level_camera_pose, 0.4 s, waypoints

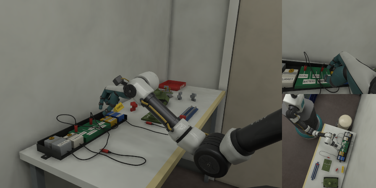R -140 299 814, -49 87 5, -55 -35 76, 10, tips 15 29 124, 15 64 125, 6 44 74, -10 40 66, -21 39 60. Base. Camera 406, 1 27 96, 100 -3 0
R465575454451587505445465576010t500500500i500500500m500500500r500500500l500500500 B500500500

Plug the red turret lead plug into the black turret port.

R470575444449584521422445530010i500501500l499500499
